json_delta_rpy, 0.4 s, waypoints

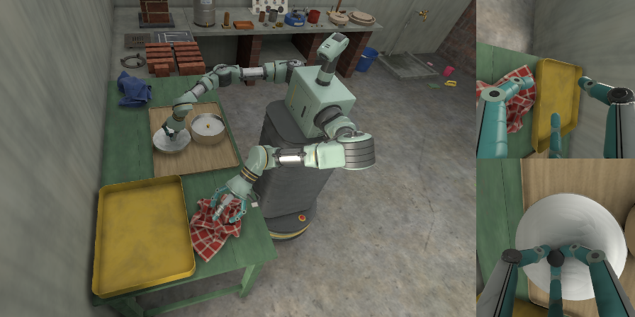R 697 -166 80, 29 -18 -94, -81 47 -34, 17, tips 0 -17 145, 14 8 144, -14 8 144. L 584 420 256, 64 34 -69, 48 53 70, 80, tips 0 48 147, 42 -24 147, -42 -24 147. Base. Camera 717 820 1038, -25 -60 -76, -95 28 9

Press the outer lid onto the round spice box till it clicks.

{"right": {"position": {"x": -34.4, "y": -10.7, "z": 100.0}, "rotation": {"roll": 0.2, "pitch": 0.0, "yaw": 0.5}, "grip": 0.02, "thumb": {"thumb_x": 0.0, "thumb_y": 16.3, "thumb_z": -8.4}, "index": {"index_x": -20.4, "index_y": -12.1, "index_z": -13.2}, "middle": {"middle_x": 20.3, "middle_y": -12.1, "middle_z": -13.1}}, "left": {"position": {"x": 0.1, "y": -0.3, "z": 0.0}, "rotation": {"roll": -0.3, "pitch": -0.1, "yaw": 0.1}, "thumb": {"thumb_x": 0.0, "thumb_y": 0.1, "thumb_z": 0.1}, "index": {"index_x": 0.3, "index_y": -0.3, "index_z": 0.0}, "middle": {"middle_x": -0.3, "middle_y": -0.3, "middle_z": 0.0}}, "base": {"forward": 0.1, "left": -0.3, "turn_left": 0.0}}
